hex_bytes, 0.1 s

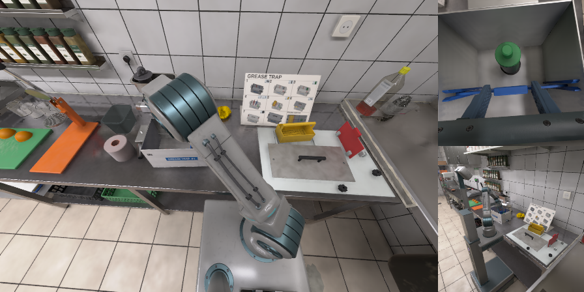R -138 556 465, 44 90 1, 2 0 -100, 64. Base. Head 3 54. Camera 706, 0 81 58, 100 0 0

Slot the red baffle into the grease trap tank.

86580675F80B8027E56BF800800800800800
